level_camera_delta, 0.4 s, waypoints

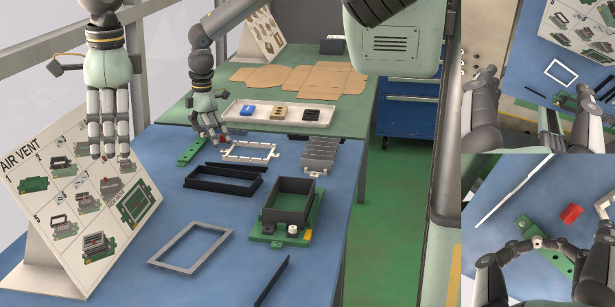R -96 662 1744, 0 100 0, 62 0 -79, 12, tips 0 -17 128, 23 96 135, 0 13 130, -23 96 135. L -201 354 956, 0 100 -1, -6 1 100, 126, tips 0 76 145, 23 -74 147, 0 -74 147, -23 -74 147. Base. Camera 679, -1 38 92, 100 2 0

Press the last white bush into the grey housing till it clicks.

R500485498500500500488t500519488i500493505m500470477r500489507 L500500500 B500500500
